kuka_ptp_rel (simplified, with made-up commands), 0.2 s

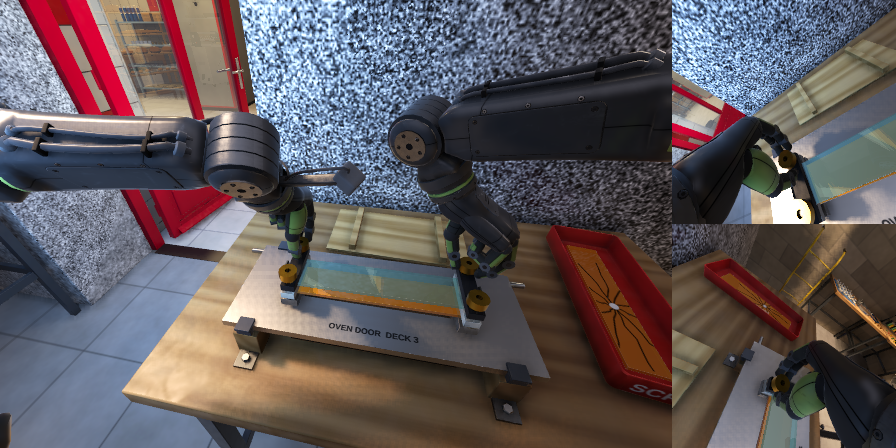R joints 131 11 -122 89 120 -107 160, 440 -129 130, 0 1 -100, -17 -99 -1, 18, tips 12 31 123, 24 63 125, 6 64 125, -10 43 56, -22 42 51. L joints 123 45 -102 123 79 -81 83, 439 141 130, 0 0 -100, -100 -6 0, 28, tips 15 -25 124, 24 -68 125, 7 -68 125, -10 -40 65, -21 -39 57. Torso joints 295. Base. Camera 107 17 429, 79 15 -59, 18 -98 0

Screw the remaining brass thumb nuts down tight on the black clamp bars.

R: GRIP(3.1)
L: PTP_REL {A1 -0.01, A2 -0.08, A3 0.02, A4 0.00, A5 0.01, A6 -0.02, A7 0.08}
L: GRIP(28.1)
L: SET_little({little_x -0.4, little_y 0.1, little_z 1.6})
